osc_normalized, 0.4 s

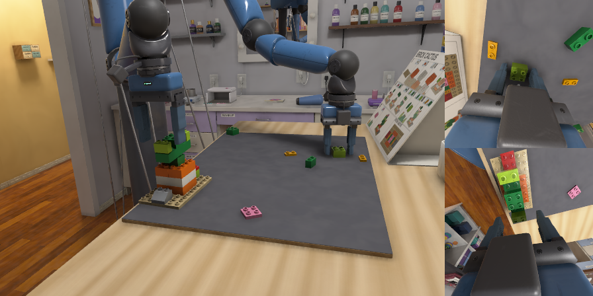R 326 -364 147, 2 0 -100, 98 20 2, 72. L 550 67 28, 0 0 -100, -88 -47 0, 49. Base. Camera 815 -835 321, -56 77 -29, 82 57 -5

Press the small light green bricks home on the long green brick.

[-0.015, 0.056, 0.065, 0.016, -0.011, -0.526, -0.53, 0.000, 0.000, 0.000, 0.000, 0.000, 0.000, -0.05, 0.000, 0.000, 0.000]
